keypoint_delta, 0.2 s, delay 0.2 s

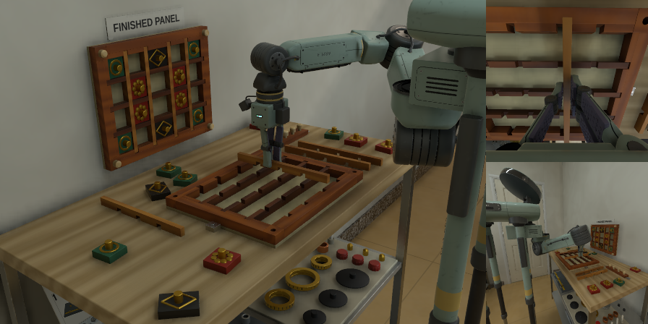R 53 479 1192, 0 100 0, 61 0 79, 11. Base. Camera 548, -1 38 93, 100 3 0

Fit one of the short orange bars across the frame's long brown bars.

R493509491506500509493500492 B500500500
